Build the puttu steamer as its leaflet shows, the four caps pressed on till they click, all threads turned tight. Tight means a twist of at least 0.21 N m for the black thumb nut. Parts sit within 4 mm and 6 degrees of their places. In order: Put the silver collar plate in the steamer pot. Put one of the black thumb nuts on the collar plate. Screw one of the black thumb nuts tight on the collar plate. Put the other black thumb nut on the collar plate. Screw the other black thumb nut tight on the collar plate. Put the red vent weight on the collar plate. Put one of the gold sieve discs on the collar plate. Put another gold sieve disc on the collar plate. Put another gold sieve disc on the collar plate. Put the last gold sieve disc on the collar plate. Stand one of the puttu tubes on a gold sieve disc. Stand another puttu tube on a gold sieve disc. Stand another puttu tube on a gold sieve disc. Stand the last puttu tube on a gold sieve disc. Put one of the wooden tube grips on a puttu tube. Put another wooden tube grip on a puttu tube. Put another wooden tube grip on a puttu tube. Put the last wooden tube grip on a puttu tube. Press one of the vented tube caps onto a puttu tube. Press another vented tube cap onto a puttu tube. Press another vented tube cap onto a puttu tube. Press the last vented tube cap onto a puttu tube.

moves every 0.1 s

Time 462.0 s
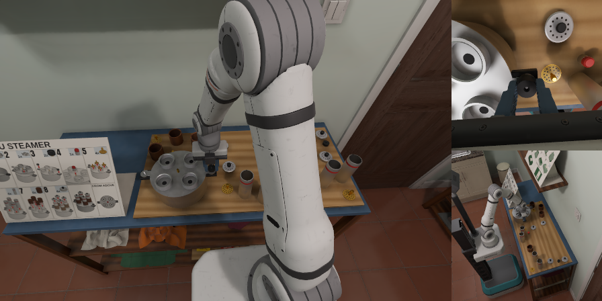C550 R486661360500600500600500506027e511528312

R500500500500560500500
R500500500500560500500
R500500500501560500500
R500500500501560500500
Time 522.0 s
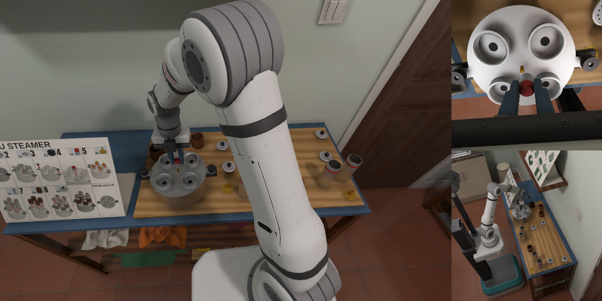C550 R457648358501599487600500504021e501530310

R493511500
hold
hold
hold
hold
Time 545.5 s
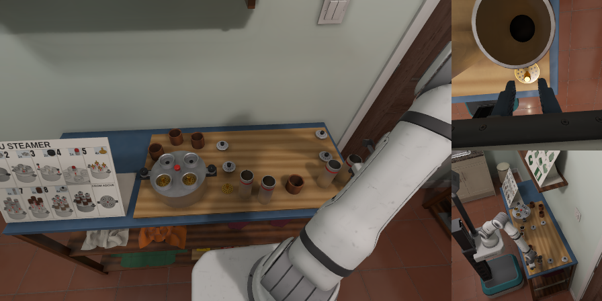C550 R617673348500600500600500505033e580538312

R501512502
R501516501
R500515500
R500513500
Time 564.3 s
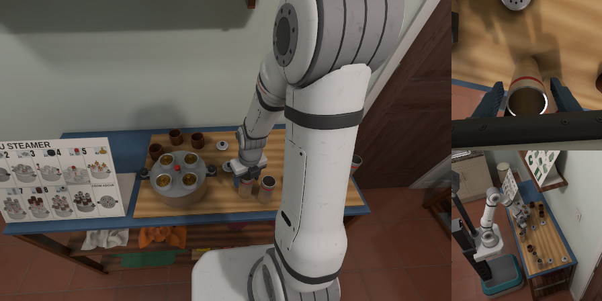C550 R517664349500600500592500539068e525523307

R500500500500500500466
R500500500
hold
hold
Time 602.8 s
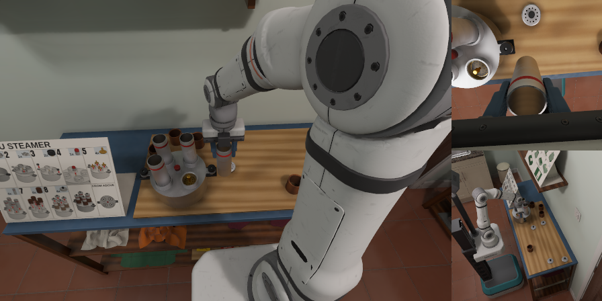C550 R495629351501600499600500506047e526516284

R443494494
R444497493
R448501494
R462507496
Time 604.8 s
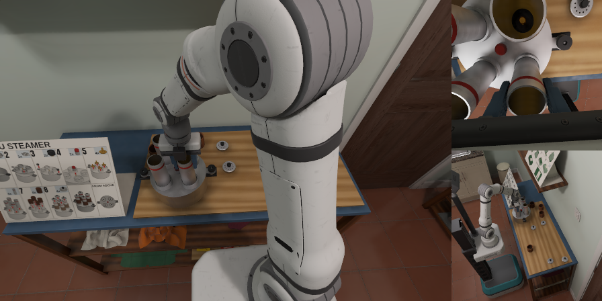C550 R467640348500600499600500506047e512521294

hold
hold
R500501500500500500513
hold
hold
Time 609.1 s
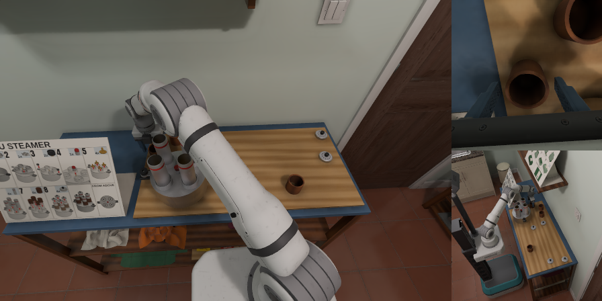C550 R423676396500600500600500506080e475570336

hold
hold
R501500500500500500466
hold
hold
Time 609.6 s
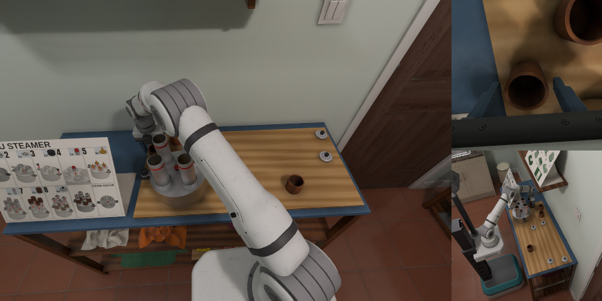C550 R423677396500600500600500506071e475571336

hold
hold
hold
hold
hold
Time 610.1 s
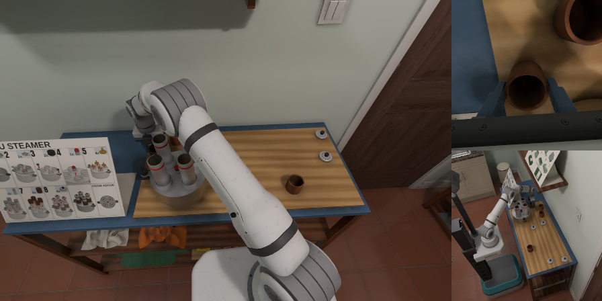C550 R423677396500600500600500506059e475571336

R500483500
R500465500
R500449500
R500445499
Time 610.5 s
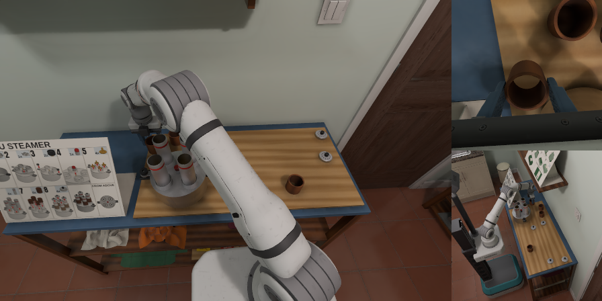C550 R423665396500600500600500506059e477565334

R499442500500501500500
R500441500
R500441500
R501442499
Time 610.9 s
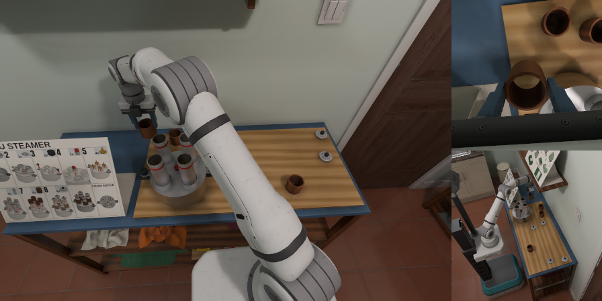C550 R423639396500600500600500505059e481556329

R506444494
R513448487
R523456477
R530466470
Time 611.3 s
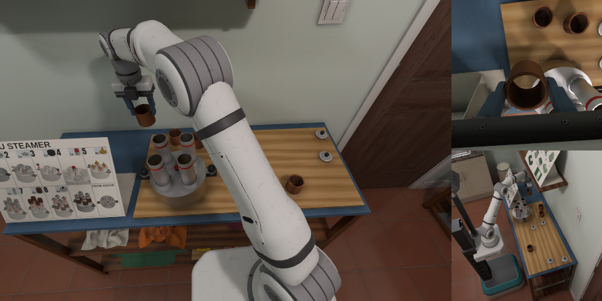C550 R428621391500600500600500505059e487545322

R535477464
R538484461
R540490459
R540492458
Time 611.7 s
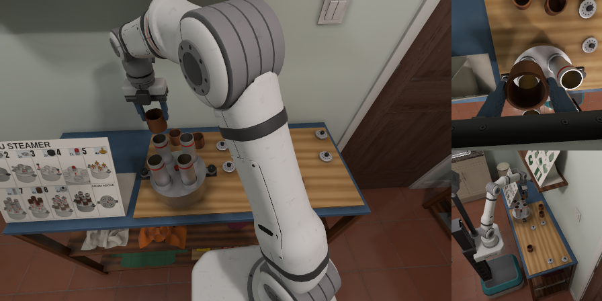C550 R445614374499600500600501505059e500529308

R540494458
R540494459
R540497460
R537500463
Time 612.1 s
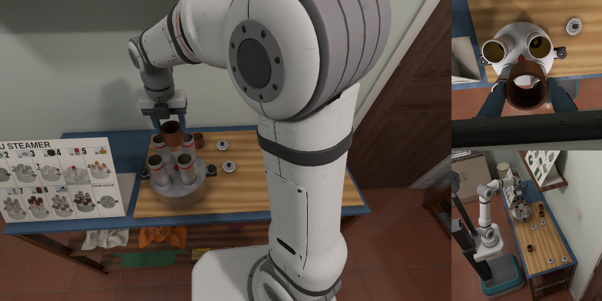C550 R461612358499600500600501505059e513520292

R526507473
R515511484
R506510494
hold
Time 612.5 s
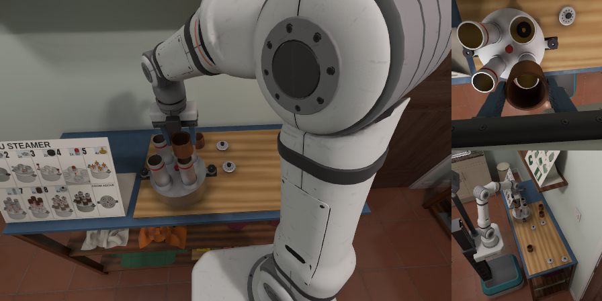C550 R467616352500600500600500505059e519518286

hold
hold
hold
R500505493
R500509486
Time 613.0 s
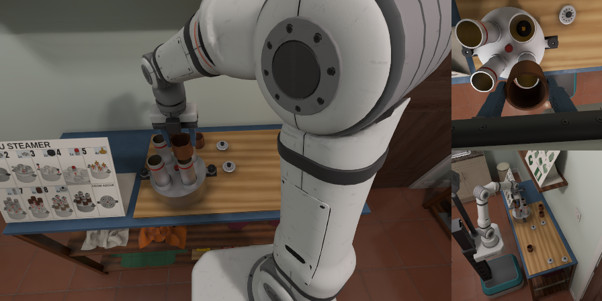C550 R467617350500600500600500505059e519518286

R500510488
R500508495
R500509500
R500511500
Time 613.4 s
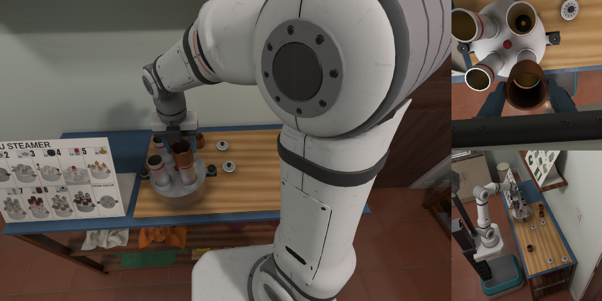C550 R467621348500600500600500505059e519518285

R500516500
R500522500
R500529500
R500534500
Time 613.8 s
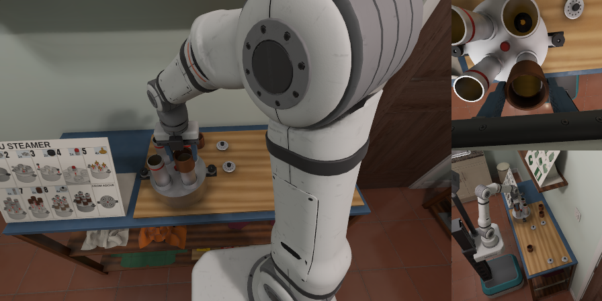C550 R467631348500600500600500505059e516519289

R500540499
R500540500
R500533500
R500523500
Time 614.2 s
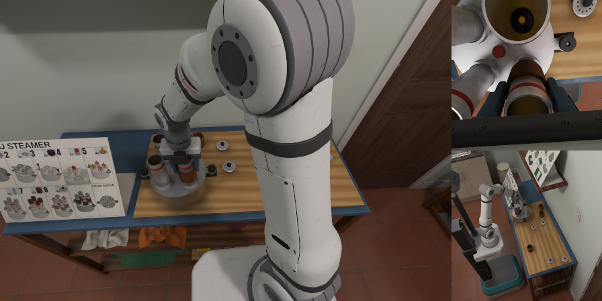C550 R467645348500600500600500505059e510522296

R500515499
R500511500
R500506500
hold
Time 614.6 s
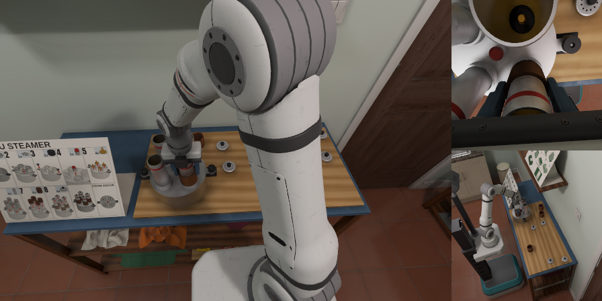C550 R467649348500600500600500505059e508523299

hold
R500502500500500500513
hold
hold
hold
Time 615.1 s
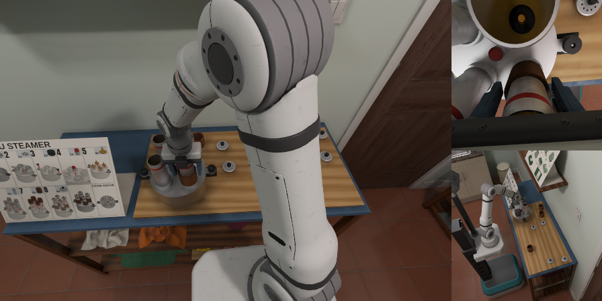C550 R467649348500600500600500505071e507523299

hold
hold
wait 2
R500483500
R500465500
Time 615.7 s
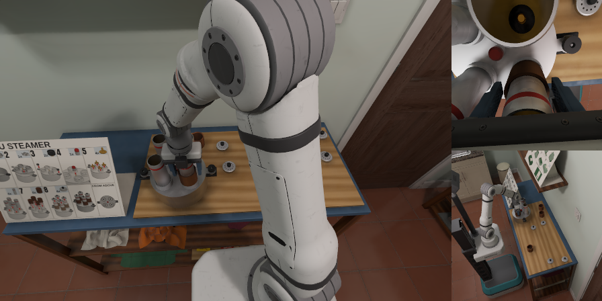C550 R467648348500600500600500505072e508523298

R500450500
R501447502
R500450514
R500458527
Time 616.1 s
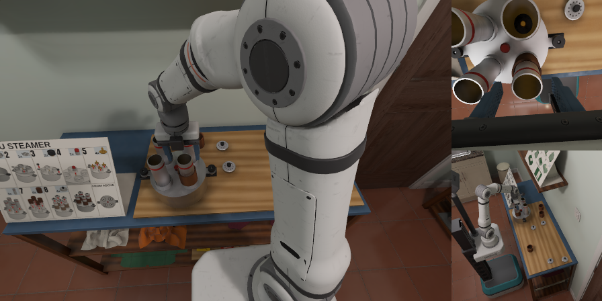C550 R467627350500600500600500505072e516519289

R500476542
R500495551500500500509
R500510556
R500517555
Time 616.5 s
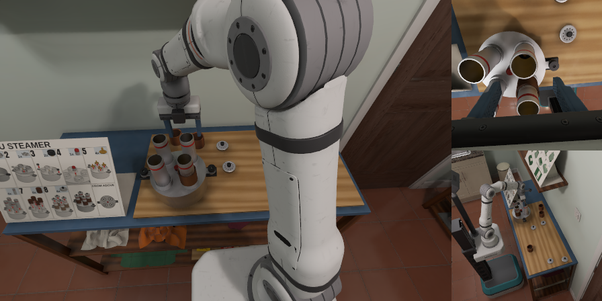C550 R467622368500600500600500505080e512522300

R500520554
R499522553
R499522554
R500523553
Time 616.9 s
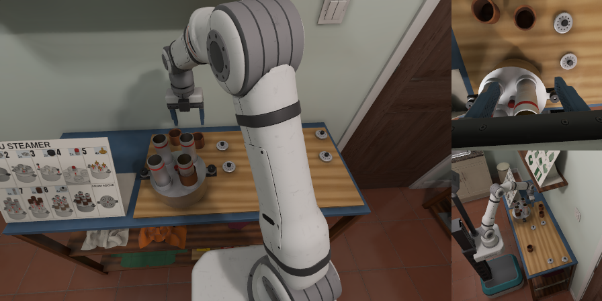C550 R467630390500600500600500505081e507532317

R500527550
R500534545
R499542536
R500549527
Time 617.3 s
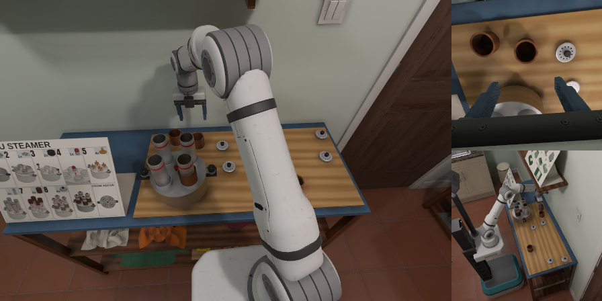C550 R467643408500600499600500505081e503546333

R500552516
R500551508
R499541502
R500530500
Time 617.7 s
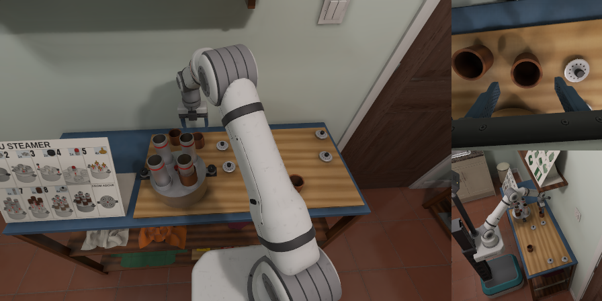C550 R466663413500600500600500505081e500556341

R500515499
hold
R500500500
hold
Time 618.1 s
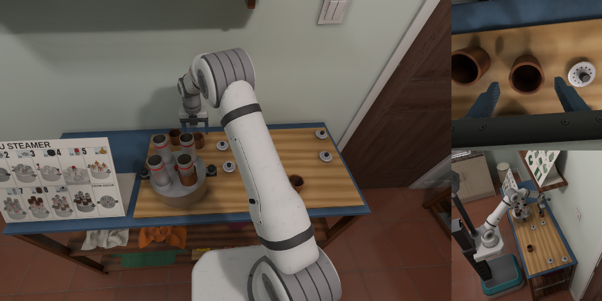C550 R466667413500600500600500505081e499558343

hold
R500506500
R500513500
R500519500
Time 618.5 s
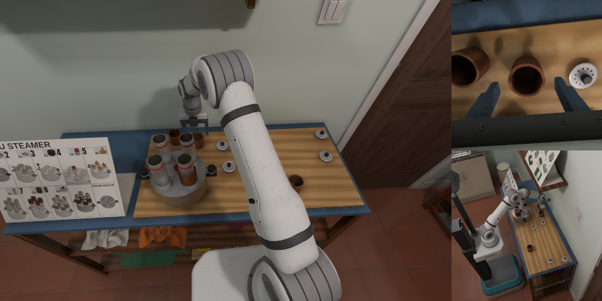C550 R466669413500600500600500505081e499559344

R500518500
R500516499
R500513499
hold
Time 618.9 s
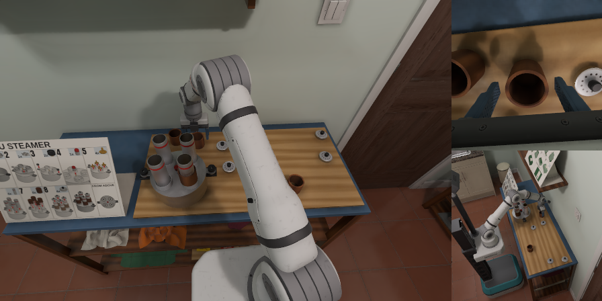C550 R466676413500600500600500505081e498563345

R500503500
R500500500
R500500500500499500466
hold
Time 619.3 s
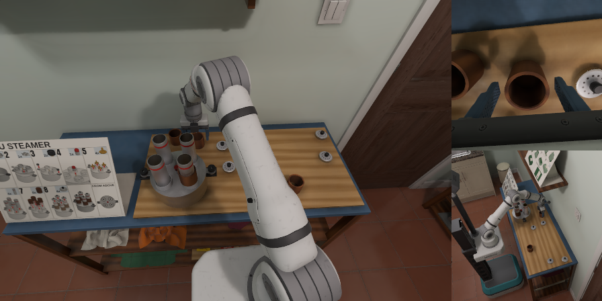C550 R466677413500600500600500506081e498563346

hold
hold
hold
hold
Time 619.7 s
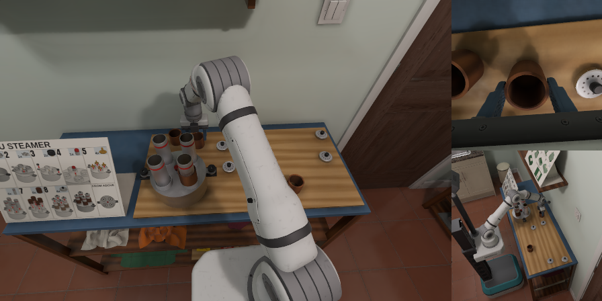C550 R466677413500600500600500506059e498563346

hold
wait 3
R500483500
R500465500
R500448500
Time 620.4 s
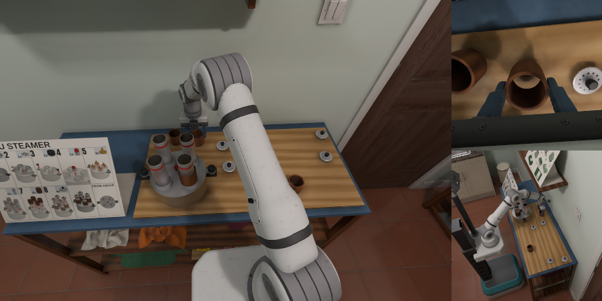C550 R466673413500600500600500506058e499560343

R500444499
R499441499
R498442495
R495444486
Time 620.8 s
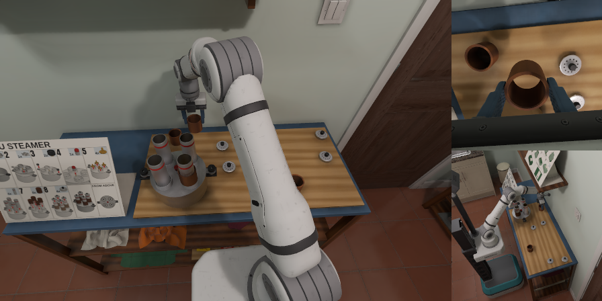C550 R466648412499600500600500506058e502549336

R492448477
R488454467
R486460461
R484466455
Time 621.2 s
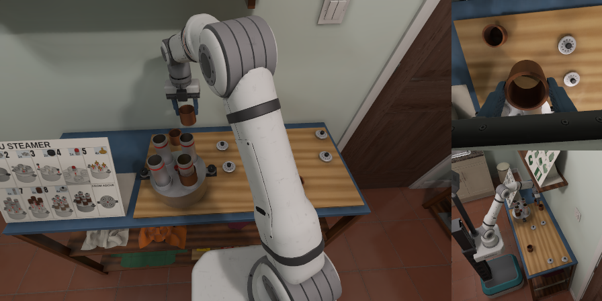C550 R463631402500600501600500506058e503538324

R484469453
R483471451
R483473451
R482473451
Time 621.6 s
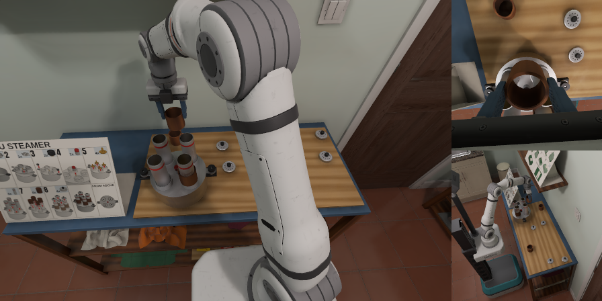C550 R455617381500600501600500506058e505528309

R482473451
R482474450
R483479450
R484496454
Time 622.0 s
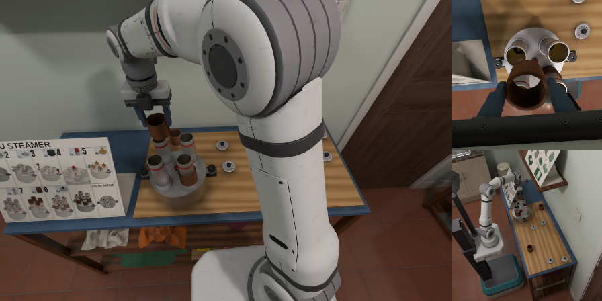C550 R448607361500600501600500506058e508522295

R486513462
R491524477
R497524491
R500515499
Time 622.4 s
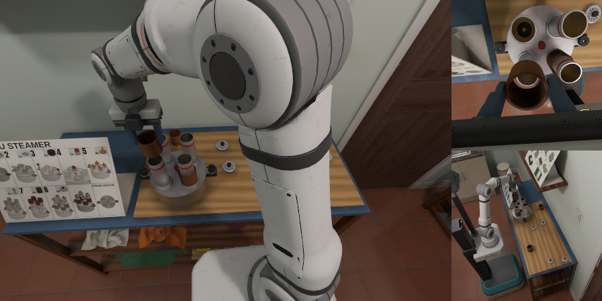C550 R445614350500600500600500506058e507521292

R500506501
hold
hold
R501504493
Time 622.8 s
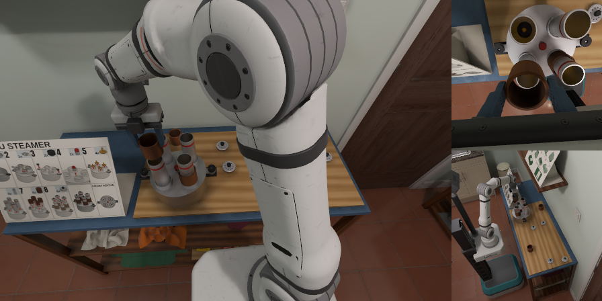C550 R445616350500600500600500506058e507522292

R501509487
R501510488
R500508495
R500508500
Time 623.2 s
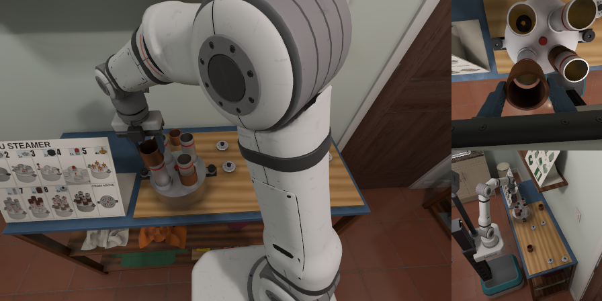C550 R445619347500600500600500506058e507521291

R500511500
R500516500
R500522500
R500529500
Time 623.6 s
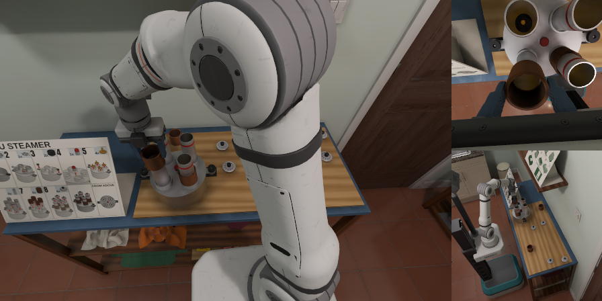C550 R445624347500600500600500506058e505522293

R500535500
R500540500
R500540500
R500533499
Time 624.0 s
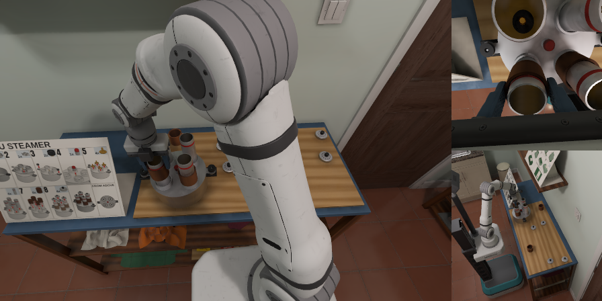C550 R445641347500600500600500506058e499526298

R500523499
R500515500
R500511500
hold
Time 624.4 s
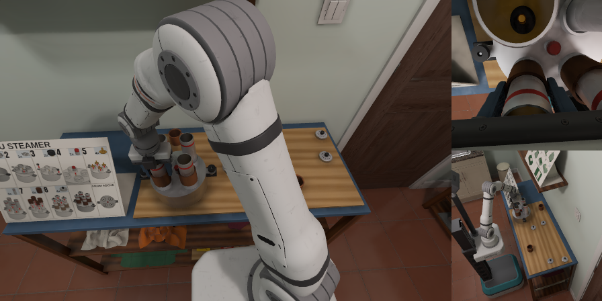C550 R445648347500600500600500506058e496528301

hold
hold
R500501500500500500513
hold
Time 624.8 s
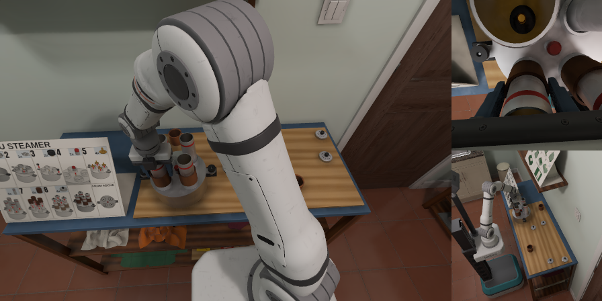C550 R445649347500600500600500506066e496528301

R500501500
hold
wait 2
R500483500
R500465500
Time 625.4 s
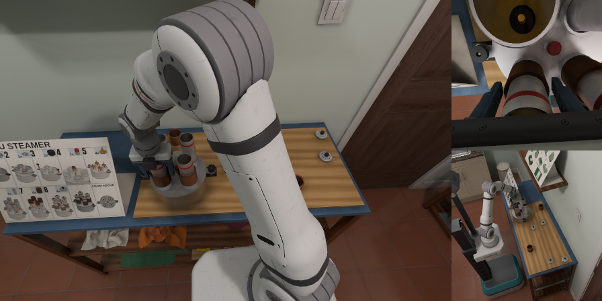C550 R445647346500600500600500506071e497528300

R501449500
R504446500
R514448502
R528455502
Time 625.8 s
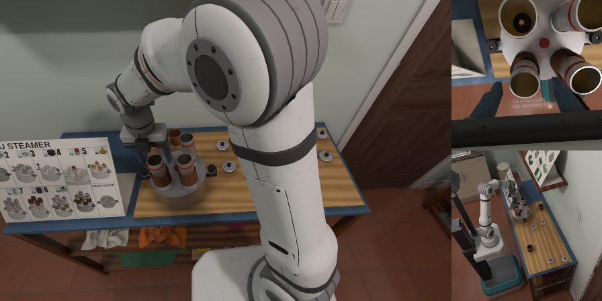C550 R447627347500600500600500506071e506522293

R543471503
R552489504
R556503505
R557510505500500499509
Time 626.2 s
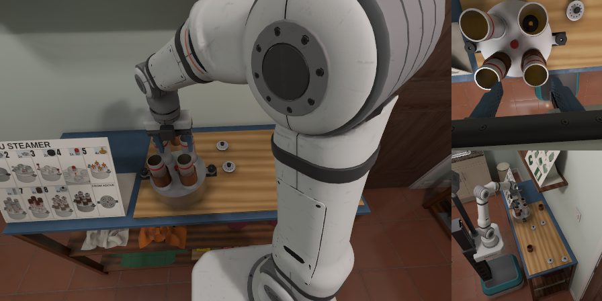C550 R466620348499600500600501506071e518518286

R557513504
R557514504
R557515504
R557515504
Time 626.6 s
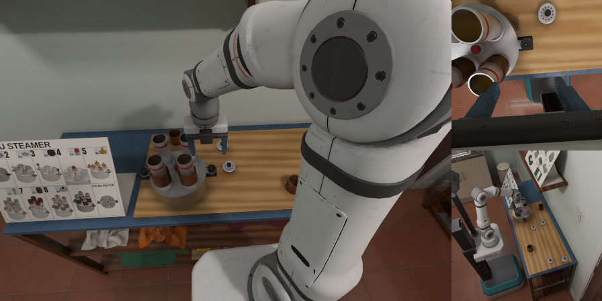C550 R489626350499600500600501506080e525516282

R556515504
R556515504
R557515504
R557515505
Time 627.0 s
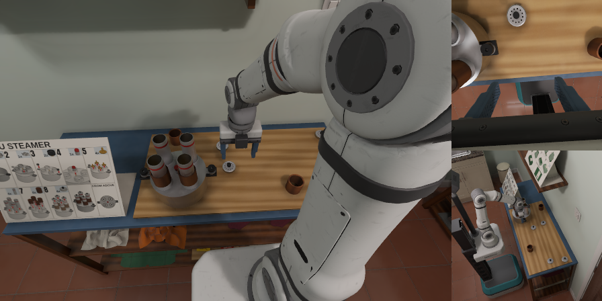C550 R511632352499600500600501506080e530516281

R557515505
R557516505499500499500
R557516505
R557516504
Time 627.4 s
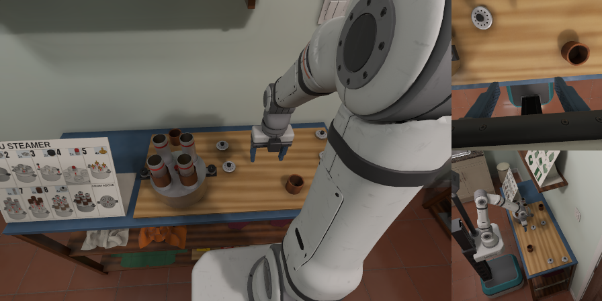C550 R531637353499600500600501506080e533517286

R557516504
R556519504
R551527505
R544535504
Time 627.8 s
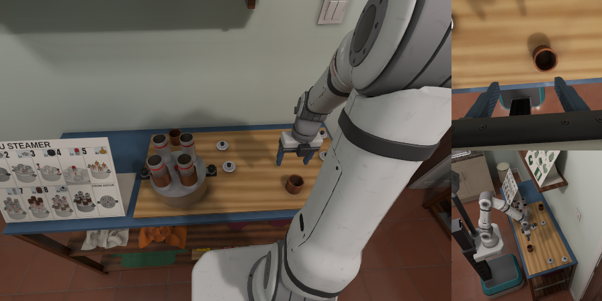C550 R556645355499600500600501506080e540519295

R531544503
R519548502
R508543501500500500500
R502531501
